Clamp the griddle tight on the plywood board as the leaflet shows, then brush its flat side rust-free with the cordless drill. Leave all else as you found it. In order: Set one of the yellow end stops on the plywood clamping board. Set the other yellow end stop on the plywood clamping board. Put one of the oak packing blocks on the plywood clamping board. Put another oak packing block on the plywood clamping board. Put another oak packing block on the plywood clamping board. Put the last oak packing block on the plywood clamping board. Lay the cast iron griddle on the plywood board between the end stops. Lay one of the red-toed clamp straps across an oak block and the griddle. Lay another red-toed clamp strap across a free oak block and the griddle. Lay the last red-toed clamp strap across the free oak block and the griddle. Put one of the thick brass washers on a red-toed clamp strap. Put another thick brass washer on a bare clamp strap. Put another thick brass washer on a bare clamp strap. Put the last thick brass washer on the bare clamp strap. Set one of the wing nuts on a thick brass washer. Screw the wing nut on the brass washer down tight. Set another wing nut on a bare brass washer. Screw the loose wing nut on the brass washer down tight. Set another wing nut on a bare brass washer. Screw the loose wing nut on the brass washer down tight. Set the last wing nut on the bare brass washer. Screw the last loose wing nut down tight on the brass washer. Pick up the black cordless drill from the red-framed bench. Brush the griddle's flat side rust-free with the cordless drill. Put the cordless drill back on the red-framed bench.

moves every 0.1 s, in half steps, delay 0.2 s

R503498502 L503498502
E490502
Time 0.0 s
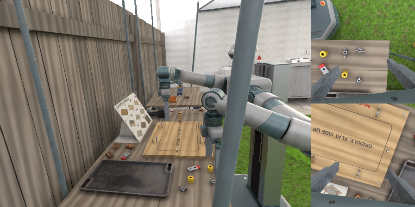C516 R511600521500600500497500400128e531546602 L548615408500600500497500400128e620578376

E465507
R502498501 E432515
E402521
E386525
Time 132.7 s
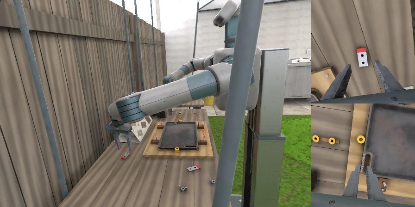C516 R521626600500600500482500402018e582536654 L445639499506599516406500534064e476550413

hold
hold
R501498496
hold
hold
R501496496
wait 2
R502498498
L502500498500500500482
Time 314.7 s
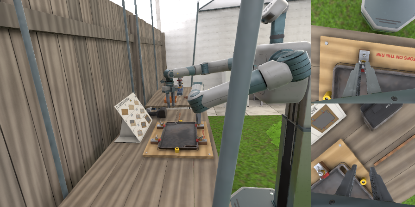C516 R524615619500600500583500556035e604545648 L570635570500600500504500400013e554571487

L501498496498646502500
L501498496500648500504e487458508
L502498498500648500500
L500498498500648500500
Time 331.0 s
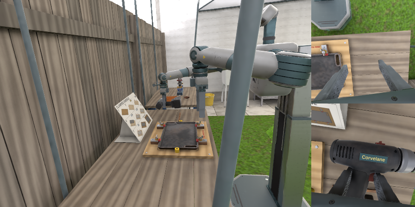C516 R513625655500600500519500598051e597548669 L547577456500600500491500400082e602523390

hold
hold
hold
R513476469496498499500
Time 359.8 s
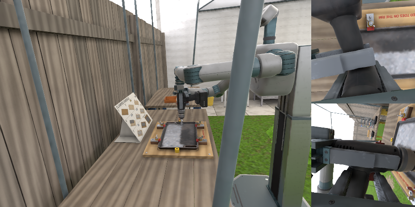C516 R553593578496502400501600502051e637601669 L541607585499600501490501400057e550536499

R487494415e464514458 L487520415
R487494417e464514458 L488520415
R489494417e462512456 L488520415
R488494415e461512454 L488520413
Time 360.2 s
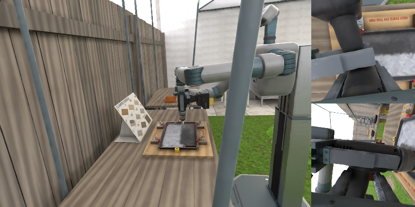C516 R552593566496502400502600502051e633603664 L540607573500600501490501400057e549536488

R486494413e461510452 L488520413
R486494413e460510450 L488520411
R486494415e460508450 L488518413
R486494415e462508448 L488518413
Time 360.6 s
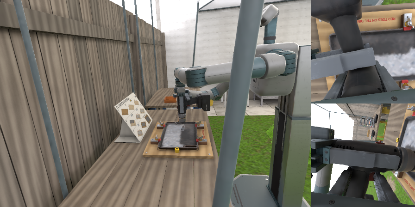C516 R550593552496502400502600502051e627605656 L538607559500600501490501400057e549536472

R487494415e462506448 L488518415
R487494415e462506446 L488518415
R488494415e462504446 L488518415
R488494415e463504444 L488518415
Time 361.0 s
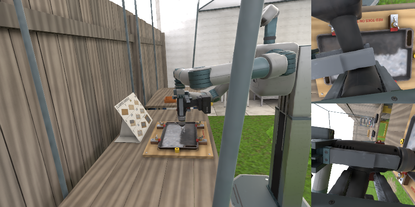C516 R547593540496502400502600502051e622606650 L536607547500600501490501400057e550536463

R489494417e463502442 L488518415
R487494417e465500441 L488518415
R487494417e465500439 L488518415
R488494421e467498443 L489518419
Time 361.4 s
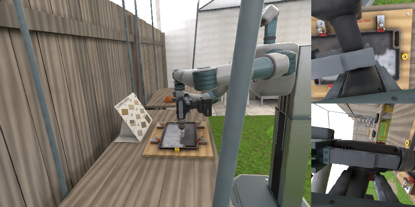C516 R545593527496502400502600502051e617607642 L534607534500600501490501401057e553535451

R494494442e476498458 L493518440
R496494466e485498474
Re492498489
hold
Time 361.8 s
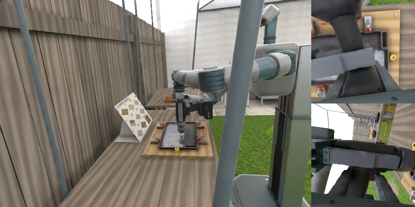C516 R543593515496502400502600501051e612607633 L531607522500600501490501401057e557535441

hold
hold
hold
hold
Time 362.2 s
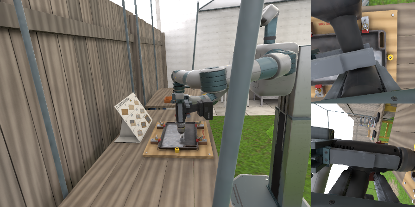C516 R543593514496501400502600501051e612607632 L531607521500600501490501401057e558535439

hold
R498494476 L499518474
R493494452 L495518450
R491494428 L491518428e525502449
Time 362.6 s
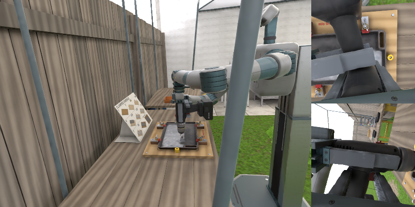C516 R543593513496501400502600501051e612607632 L531607520500600501490501401057e558535439

R492494422 L492518422
R503494440 L505518438
R518494464 L519518462
R530494484 L531518482
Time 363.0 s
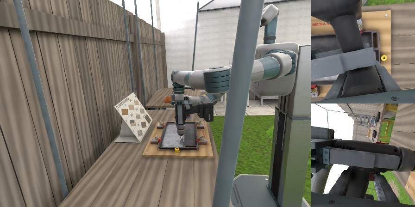C516 R541593505496502400502600501051e608607626 L530607512500600501490501401057e561534432

R534494498 L534518496
R530494521 L532518519
R524494544 L526518544
R520494567 L520518565
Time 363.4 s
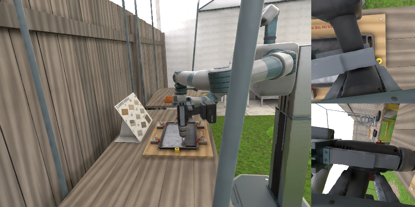C516 R544593500496501400502600501051e609607624 L533607507500600501490501401057e564534428

R517494580 L518518578
R515494583 L517518582e465512574
R517494582 L517518580e467506573
R517494580 L519520580
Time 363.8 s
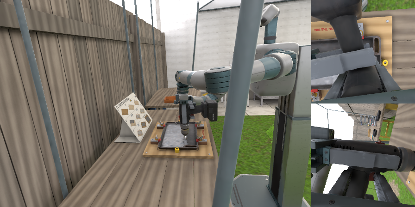C516 R548593509496501400502600501051e613608631 L536607515500600501490501400057e560535434

R517494580 L519520580
R517494582 L519520580
R515494583 L517520580
R517494580 L517520580
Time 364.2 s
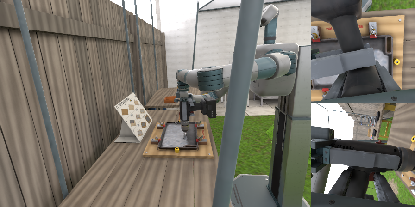C516 R550593523496501400502600501051e619608643 L539607530499600501490501400057e554535448

R517494580 L517520580
R517494580 L519520580
R517494580 L519520580
R517494580 L516520578
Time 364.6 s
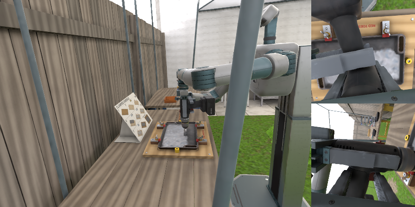C516 R552593535496501400502600501051e624608650 L540607541499600501490501400057e552535457

R517494580 L516520578e489510585
R517494580 L516520578
R517494580 L516520578
R517494580 L516520578
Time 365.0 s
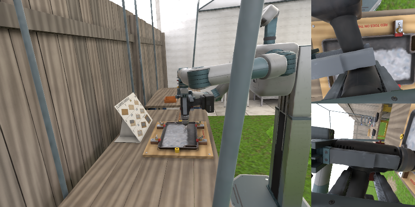C516 R555593549496501400502600501051e631605659 L543607556500600500490500400057e549536473

R516494578 L518520578
R516494578 L516520578
R514494579 L516520578
R516494578 L516520578
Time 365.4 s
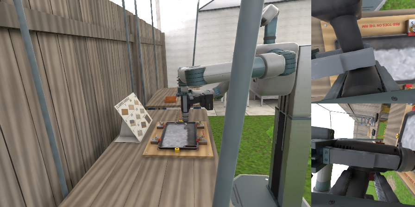C516 R557593562496501400502600501051e637603666 L546607569500600500490500400057e549536485

R518494574 L520520574
R534494551 L533520549e508510553
R546494518e538500519 L546520518e505508526
R536494477e521510502 L538520477
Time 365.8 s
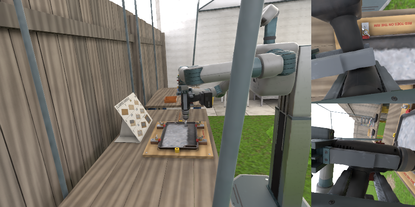C516 R560593575496501400502600501051e643600672 L548607582499600500490500400057e550537497

R518494444e495518483 L520520443
R498492425e474520468 L500520423
R489494417e463520462 L490520414
R487494415e460518459 L488520413
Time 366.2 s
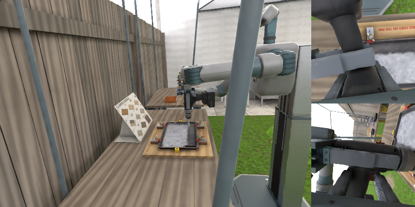C516 R565593572496502400502600502051e645602671 L553607579500600501490501401057e549536492

R487494417e458516457 L488520415
R489494417e458516457 L488520415
R488494415e457516455 L488520413
R488494413e457514453 L488520413
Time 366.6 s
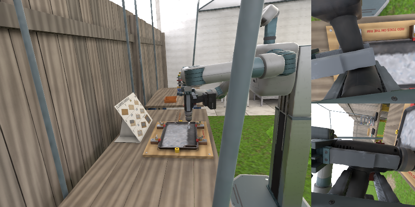C516 R563593561496502400502600502051e640604667 L551607568500600501490501400057e549536483

R486494413e456512451 L488520413
R486494415e456512449 L488520413
R488494415e456512449 L488520413
R488494415e456510447 L488520413
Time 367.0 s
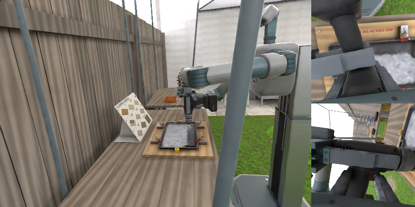C516 R560593548496502400502600502051e634607660 L549607555500600501490501401057e549536470

R487494415e458508447 L488520413
R487494415e457506445 L488520413
R487494415e459506442 L488520415
R487494417e459506442 L488520415
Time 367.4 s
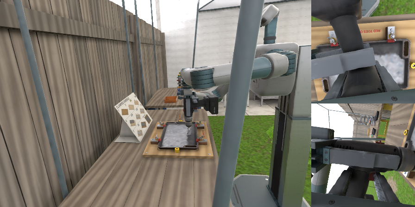C516 R558593535496502400502600502051e628608652 L546607542500600501490501400057e552535457

R489494417e461504442 L488520415
R489494417e461502440 L488520415
R489494417e461502440 L488520415
R487494417e462500438 L488520415
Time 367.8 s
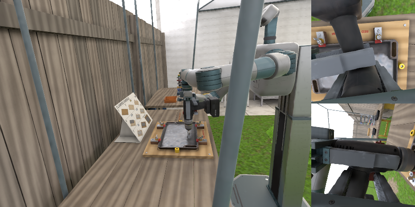C516 R556593522496502400502600502051e622610643 L544607529500600501490501401057e555535445

R487494417e464500437 L488520415
R487494417e464498435 L488520415
R486494421e466496439 L487518419
R480494445e471494450 L481518442
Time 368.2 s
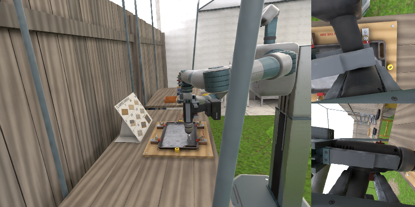C516 R553593508496501400502600501051e615610631 L541607515500600501490501401057e562534430

R477494472e478492467 L478518469
R494494489e492496489 L496518487
R518494497e503500504 L517520495
R526494497e506502509 L528520495
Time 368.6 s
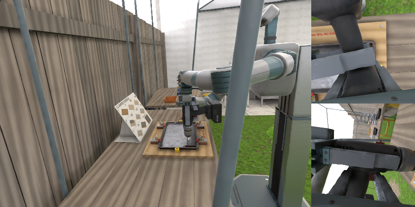C516 R550593499497501400502600501051e612609626 L539607506500600501490501401057e565534425

Re505502507
hold
hold
hold
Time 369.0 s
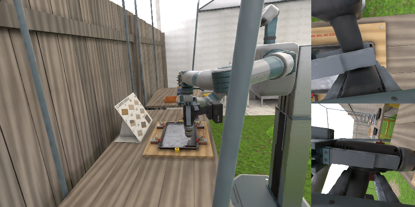C516 R553593499496501400502600501051e612610626 L541607506500600501490501401057e566534424

hold
hold
hold
hold
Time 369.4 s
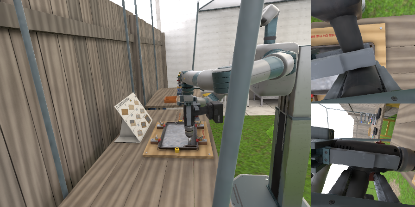C516 R553593498496501400502600501051e612610626 L541607506500600501490501401057e566533424

R518494497 L519518494
R532494498 L534516496
R536494520 L538516517
R531494545 L533516545
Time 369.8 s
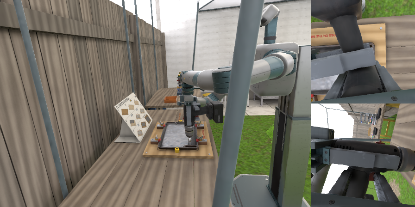C516 R554593498496501400502600501051e613610627 L542607505500600501490501401057e566534423

R523494569 L524516567
R517494580 L518516578
R515494583 L517518582
R517494582 L519518580
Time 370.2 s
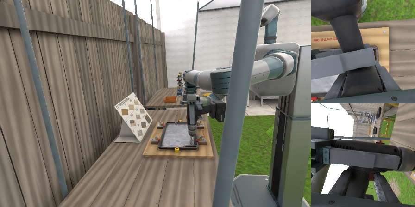C516 R558593503496501400502600501051e616611632 L546607510500600501490501400057e564534427

R519494582 L521518580e463508578
R517494580 L519518580e466512579
R517494580 L519518580e468512581
R515494583 L517518580e471516585
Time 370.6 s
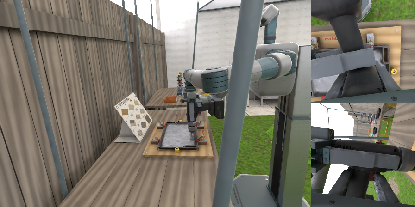C516 R561593518496501400502600501051e624610644 L549607525500600501490501400057e557535442

R517494582 L517518580e473514586
R517494580 L517518580e475512588
R517494580 L518518578
R517494580 L518518578
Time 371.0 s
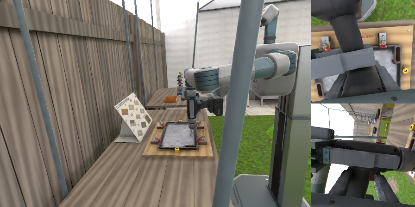C516 R563593529496501400502600501051e628610651 L551607536500600501490501400057e553535451

R517494580 L516518578
R517494580 L516518578
R517494580 L516518578
R517494580 L518518578
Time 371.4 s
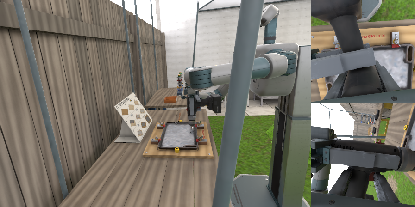C516 R565593542496501400502600501051e635608659 L553607549500600501490501400057e550536464

R517494580 L516518578
R516494578 L518518578
R514494579 L516518578
R514494579 L516518578e503512585
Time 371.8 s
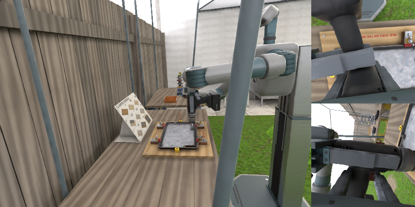C516 R567593555496501400502600501051e642606666 L556607562500600501490501400057e549537477

R514494579 L516518578e506508586
R512494575 L514518575
R492494556 L492518556
R466494537 L468520534
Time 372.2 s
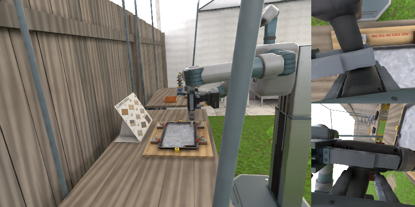C516 R570593568496501400502600501051e648603672 L558607575500600501490501400057e549537490

R444494518 L446520518
R435494510 L437520510
R432494508 L434520506
R433494510 L434520508
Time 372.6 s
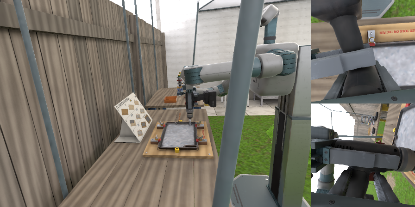C516 R566593576496501400502600501051e647601674 L555607583500600501490500400057e550537498

R433494510 L434520508
R433494510 L432520508
R432494508 L432520508
R434492508 L436516506e505506528
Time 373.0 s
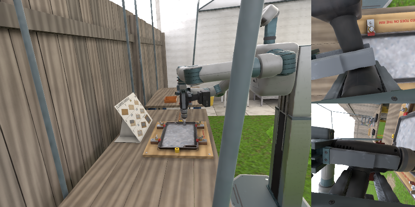C516 R556593578497501400502600500051e639600671 L544607585500600500490500400057e550537500

R452488505 L454504502e504496520
R472484505 L474492503
R493482520 L495488517
R506482535 L508488533
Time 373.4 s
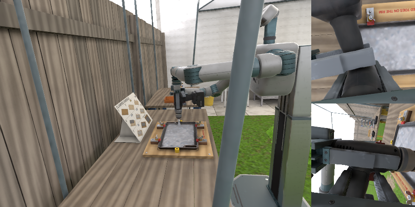C516 R546593580497500400502600500051e630598667 L534607587500600500490500401057e551536503

R510486535 L512496532
R508496523 L510508521
R503500508 L505520505
R504500497 L505524495
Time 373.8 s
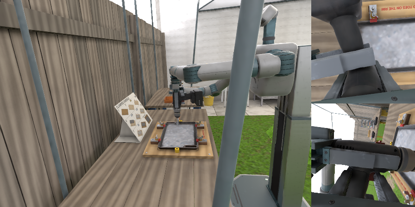C516 R545592585497501400502600501051e631597669 L534606592500600501490500401057e552535508

R521496492 L523522490
R541494489 L543520488
R557494490 L559520487
R565494488 L567520486e498508488
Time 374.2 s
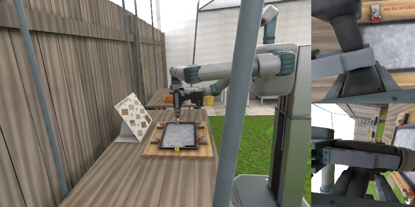C516 R546593585497501400502600501051e632597669 L534607592500600501490501401057e552536508

R567494486 L568520483e498508488
R568494483 L568520481
R568494483 L568520481
R568494483 L570520481
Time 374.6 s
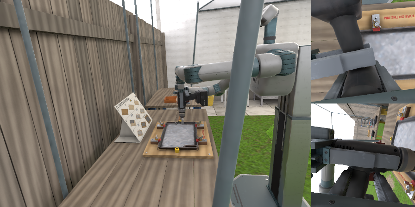C516 R557593583496501400502600501051e642599674 L545607590500600501490501401057e551536505

R568494485 L570520483
R565494486 L566520484
R549494489 L548520487
R527492493 L529516491
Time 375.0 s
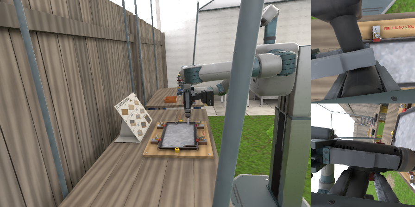C516 R567593581496501400502600501051e651599677 L556607588500600501490501401057e551537503

R511488494 L511504494
R501480496 L503490493
R493464493 L494472491
R484448489 L486456488
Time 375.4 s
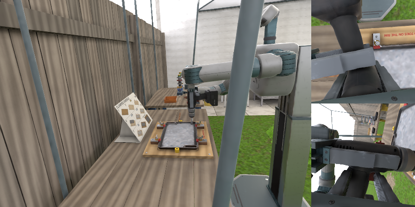C516 R572593580496501400502600501051e654599678 L560607587500600500490500400057e551537503

R470442481 L470448481
R459446475 L461452475
R463460478 L465468478
L479482486
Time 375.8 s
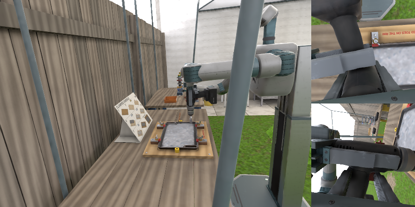C516 R568587579496501400502600501051e648597678 L557601586500600500491500400057e550533500

hold
hold
hold
hold
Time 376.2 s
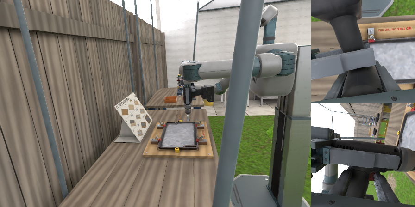C516 R564584577496501400502600501051e645597677 L553598584500600500490500400057e550531499

hold
hold
hold
L504498497500500500525
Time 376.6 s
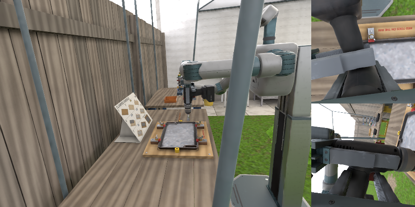C516 R564584577496501400502600501051e645597677 L553598584500600500490500400057e550531499

hold
hold
hold
hold
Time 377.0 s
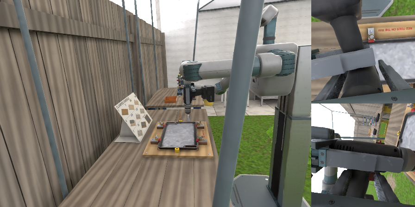C516 R564584577496501400501600501051e645596677 L553598584500600500490500400082e550531499

hold
L504488497
L504462497
L504428497e501452506
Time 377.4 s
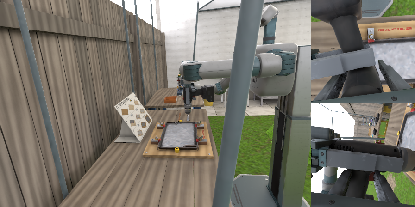C516 R564584577496501400502600501051e645596677 L553598584500600500490500400082e550531499

L502398498
L502378498
L504370497
L503368495
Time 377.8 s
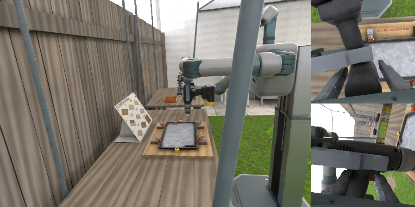C516 R564583577496501400501600501051e645596677 L553587584500600500490500400082e550523499

L504368491
L503380473
L502414435
R502484500502500498500 L501448396e498464411
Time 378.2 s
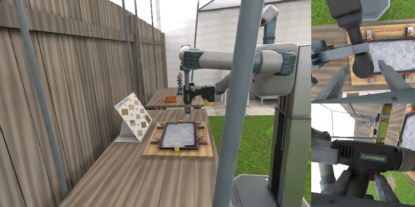C516 R564584577496501400501600501051e645596677 L553570584500600500491500400082e551514499

R499466506508500497500 L500476368e500464378
R493454518518500497500 L500488358e505468363
R488466535530502497500 L502496353
R483488552542502496500 L504498355
